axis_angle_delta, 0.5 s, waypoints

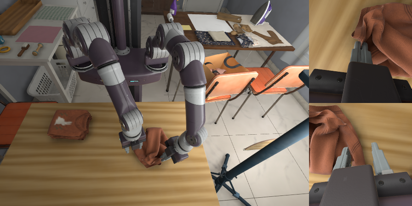R 472 66 861, 0 0 -100, 30 -95 0, 46. L 510 203 821, 1 -40 -92, -94 -32 13, 2. Base. Camera 759 87 1528, -62 11 -78, 7 99 8

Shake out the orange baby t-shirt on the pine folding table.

right position: 0.9 1.4 -2.7; rotation: 0.02 0.02 1.00 3.2; gripper: 4.3
left position: 0.0 0.0 0.0; rotation: -0.37 0.13 -0.92 0.1; gripper: 0.0
